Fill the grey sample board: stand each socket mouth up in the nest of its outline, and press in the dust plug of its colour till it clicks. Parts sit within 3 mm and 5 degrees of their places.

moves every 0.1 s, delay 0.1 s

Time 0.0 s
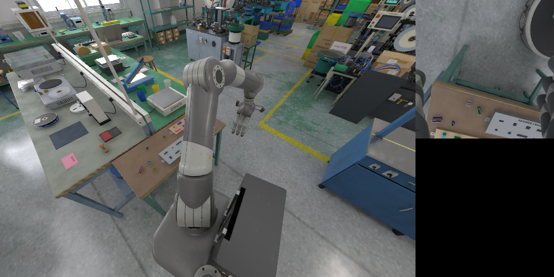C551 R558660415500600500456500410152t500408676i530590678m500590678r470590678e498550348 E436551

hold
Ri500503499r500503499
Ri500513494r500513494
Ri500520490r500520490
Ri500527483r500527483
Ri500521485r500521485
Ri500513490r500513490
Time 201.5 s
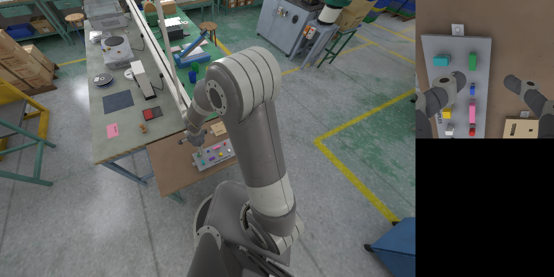C560 R485689345499600501457499590058t500459676i530624657m500540678r470624657e515539299 E520560

R510475489
R512475486
R513476484
R511482486499500499500t500499500
R505492493
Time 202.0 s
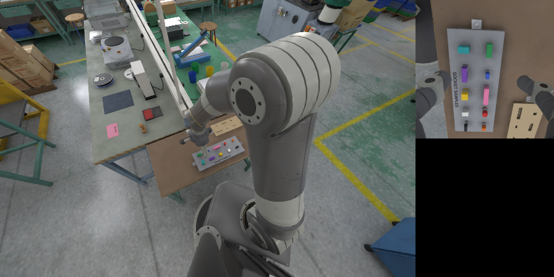C560 R491676338499600501457499590089t500443676i530624657m500555678r470624657e523530287 E520560

R501499499
hold
hold
hold
hold
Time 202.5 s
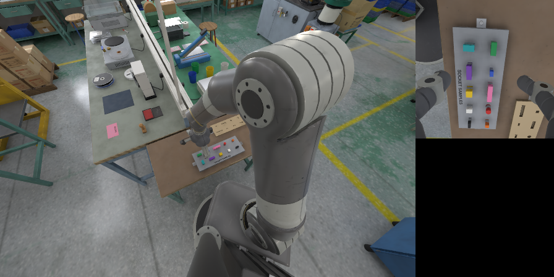C560 R492675337500600500457500590089t500443676i530624657m500555678r470624657e524528285 E520560

hold
hold
hold
hold
hold
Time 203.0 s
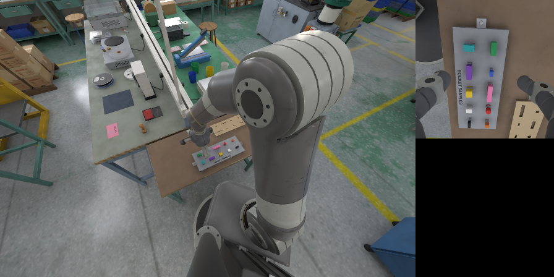C560 R492675337500600500457500590089t500443676i530624657m500555678r470624657e524528285 E520560

hold
hold
hold
hold
hold
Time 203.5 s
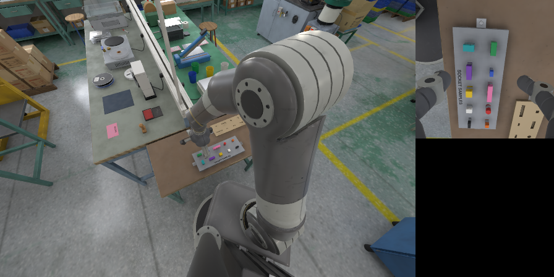C560 R492675337500600500457500590089t500443676i530624657m500555678r470624657e524528285 E520560

done
